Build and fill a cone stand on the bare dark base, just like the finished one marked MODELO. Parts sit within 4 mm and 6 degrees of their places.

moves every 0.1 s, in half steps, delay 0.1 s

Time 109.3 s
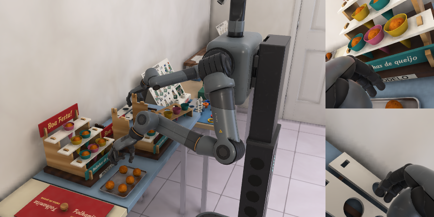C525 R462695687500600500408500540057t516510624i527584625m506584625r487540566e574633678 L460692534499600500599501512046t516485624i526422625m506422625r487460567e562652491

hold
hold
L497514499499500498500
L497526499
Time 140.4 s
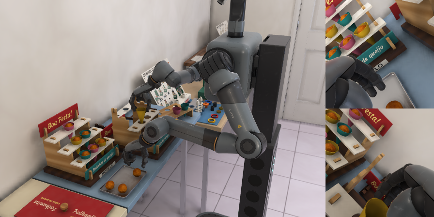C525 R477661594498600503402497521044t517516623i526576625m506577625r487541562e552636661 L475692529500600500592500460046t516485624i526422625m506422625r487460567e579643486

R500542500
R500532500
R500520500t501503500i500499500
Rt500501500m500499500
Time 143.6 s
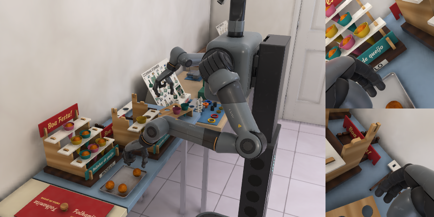C525 R509665659514599493401515507055t517511623i527582625m506583625r487540566e616615689 L475692529500600500592500460046t516485624i526422625m506422625r487460567e579643486

R578544560506498513500
R580546549506500513500
R572544532506502511500
R562538519506502511500
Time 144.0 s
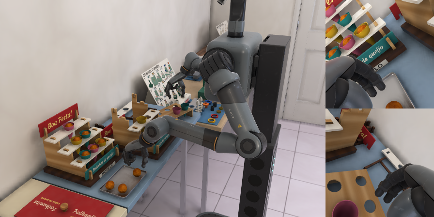C525 R525675671505600497400505506055t517511623i527582625m506583625r487540566e636605683 L475692529500600500592500460046t516485624i526422625m506422625r487460567e579643486

R546528510504500507500
R533518503503500503500
R515510501
R504504501
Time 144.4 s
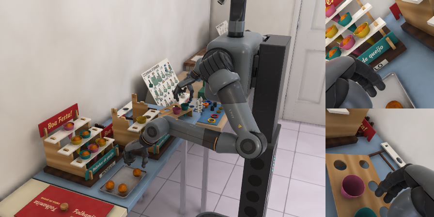C525 R534680673500600500400500506055t517511623i527582625m506583625r487540566e643604678 L475692529500600500592500460046t516485624i526422625m506422625r487460567e579643486

R500500500500500500500
hold
hold
R500504500500496500500
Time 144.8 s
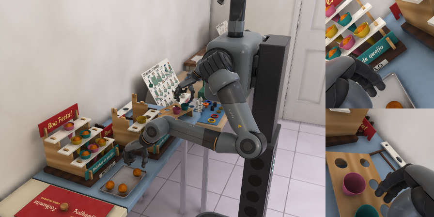C525 R534680673500600500400500506055t517511623i527582625m506583625r487540566e643604678 L475692529500600500592500460046t516485624i526422625m506422625r487460567e579643486

R500508500500490500500
R500510500500482500500
R502514499500480500500
R502520499500482500500
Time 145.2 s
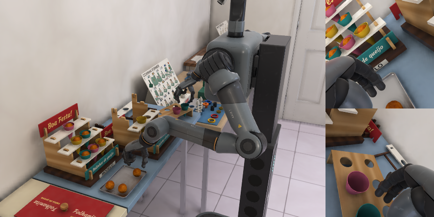C525 R534682673500600500400500495055t517511623i527582625m506583625r487540566e641599681 L475692529500600500592500460046t516485624i526422625m506422625r487460567e579643486

R502526499500488500500t500502500i500498500m500497500
R501526502500494500500t500505500m500498499r500500499
R500522500t500502500m500498500r500500501
R500514500r500500501
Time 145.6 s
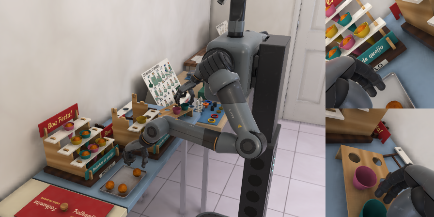C525 R534688673500600500401500489050t517514624i527581625m506581624r487540566e639601682 L475692529500600500592500460046t516485624i526422625m506422625r487460567e579643486

hold
hold
Rt500502500i500497500m500497500
Rt500505500i500495500m500495500
Ri500495500m500495500
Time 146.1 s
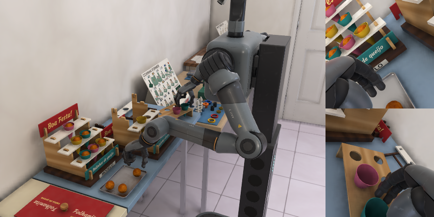C525 R534688673500600500401500489048t517514624i526579625m506579625r487540567e639601682 L475692529500600500592500460046t516485624i526422625m506422625r487460567e579643486

Rt500499500i500496500m500496500
Rt500503500i500499500m500499499r500500499
Rr500500497
Rt500506500i500499500m500499500
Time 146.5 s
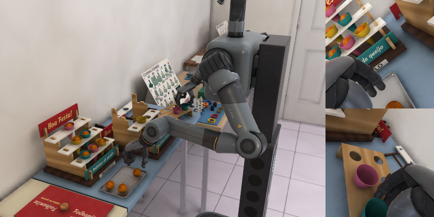C525 R534688673500600500401500489044t517515624i526576625m506576624r487540566e639601682 L475692529500600500592500460046t516485624i526422625m506422625r487460567e579643486

Rm500498500r500500497
Ri500497500
Rr500501498
Rr500501498
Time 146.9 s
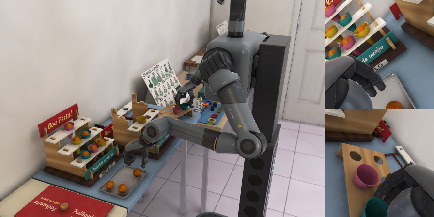C525 R534688673500600500401500489043t517517624i526576625m506576625r487540563e639601682 L475692529500600500592500460046t516485624i526422625m506422625r487460567e579643486

R500496500
R500484500
R500468500
R500458500
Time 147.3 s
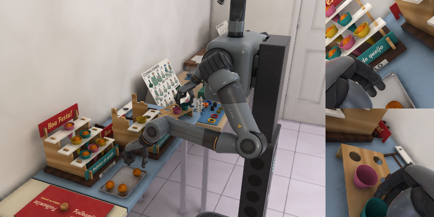C525 R534686673500600500401500489043t517517624i526576625m506576625r487541561e639598682 L475692529500600500592500460046t516485624i526422625m506422625r487460567e579643486

R500456500
R489456499
R474456498
R448454497
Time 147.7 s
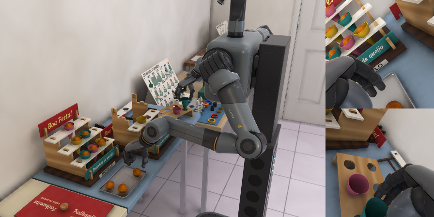C525 R533676673500600500401500489043t517517624i526576625m506576625r487541561e637590684 L475692529500600500592500460046t516485624i526422625m506422625r487460567e579643486

R425450492
R412448484500502500500
R408448472
R410448459
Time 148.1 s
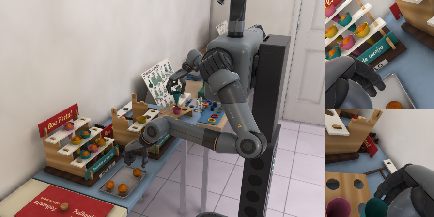C525 R517666671500600500400500491043t517517624i526576625m506576625r487541561e625597691 L475692529500600500592500460046t516485624i526422625m506422625r487460567e579643486

R413446450
R420448441501502502500
R426452432
R435456421
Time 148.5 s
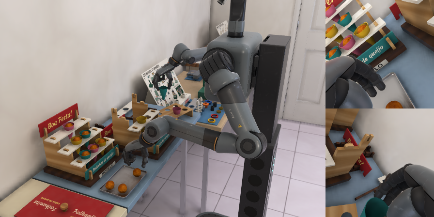C525 R499655659500600500400500492043t517517624i526576625m506576625r487541561e605612693 L475692529500600500592500460046t516485624i526422625m506422625r487460567e579643486

R443458414500502500500
R453464406
R460470402
R469478397499502503500
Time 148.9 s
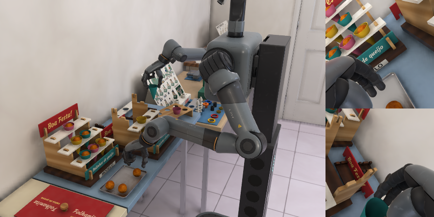C525 R487647640500600500400500493043t517517624i526576625m506576625r487541561e583620690 L475692529500600500592500460046t516485624i526422625m506422625r487460567e579643486

R476488394
R485502395
R494516403500502500500
R499532422
